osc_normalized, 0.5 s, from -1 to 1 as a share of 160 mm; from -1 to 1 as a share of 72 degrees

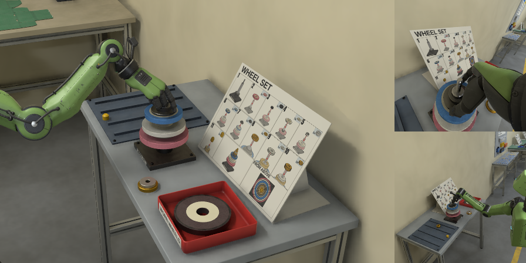R 635 -489 170, 43 6 -90, 13 -99 0, 48, tips 14 4 125, 15 90 126, 6 44 69, -10 42 60. Base. Camera -304 -1609 930, 60 62 -50, 73 -69 2

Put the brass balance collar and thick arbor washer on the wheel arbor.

[0.001, 0.000, 0.236, 0.000, 0.000, 0.003, -0.03, 0.000, 0.006, 0.000, 0.000, 0.000, 0.000, 0.000, -0.002, 0.016, 0.000, -0.004, 0.018, 0.000, 0.000, 0.000]
